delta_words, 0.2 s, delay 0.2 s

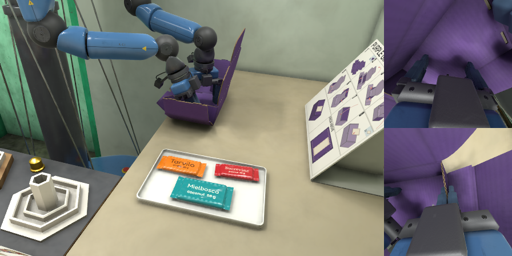R 36 446 792, 46 88 -12, -26 0 -96, 7. L 52 468 917, 0 100 0, -95 0 -30, 93. Base. Camera 483, 2 54 84, 100 -4 0

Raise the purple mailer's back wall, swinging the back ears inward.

R right 2 down 6 near 1 tipleft 1 close 1 L left 2 up 27 away 6 cw 4 tipright 1 close 29 B500500500
